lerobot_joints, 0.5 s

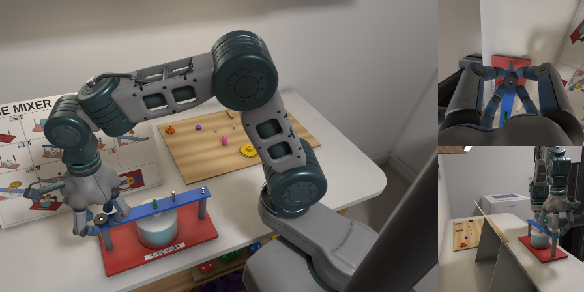R joints -26 -45 22 95 0 63 108, 340 452 135, 0 0 -100, 80 -60 0, 39, tips 0 -29 156, 29 0 157, 0 29 157, -29 0 157. Torso joints 552. Base. Camera -136 425 736, 66 -34 -66, -41 -91 6
{"j1.pos": -26.0, "j2.pos": -44.9, "j3.pos": 21.6, "j4.pos": 95.3, "j5.pos": -0.2, "j6.pos": 63.2, "j7.pos": 108.2, "grip.pos": 24, "thumb_x.pos": 0.0, "thumb_y.pos": -29.1, "thumb_z.pos": 156.5, "index_x.pos": 29.1, "index_y.pos": 0.0, "index_z.pos": 157.1, "middle_x.pos": 0.0, "middle_y.pos": 29.1, "middle_z.pos": 156.8, "ring_x.pos": -29.1, "ring_y.pos": 0.0, "ring_z.pos": 157.2, "t1.pos": 551.9, "forward.pos": 0.0, "left.pos": 0.0, "turn_left.pos": 0.0}

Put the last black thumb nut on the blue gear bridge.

{"j1.pos": -24.4, "j2.pos": -44.9, "j3.pos": 16.8, "j4.pos": 94.5, "j5.pos": -0.3, "j6.pos": 68.8, "j7.pos": 102.7, "grip.pos": 27, "thumb_x.pos": 0.0, "thumb_y.pos": -31.4, "thumb_z.pos": 157.2, "index_x.pos": 30.6, "index_y.pos": 0.0, "index_z.pos": 157.0, "middle_x.pos": 0.0, "middle_y.pos": 31.6, "middle_z.pos": 156.8, "ring_x.pos": -31.1, "ring_y.pos": 0.0, "ring_z.pos": 157.2, "t1.pos": 551.9, "forward.pos": 0.0, "left.pos": 0.0, "turn_left.pos": 0.0}
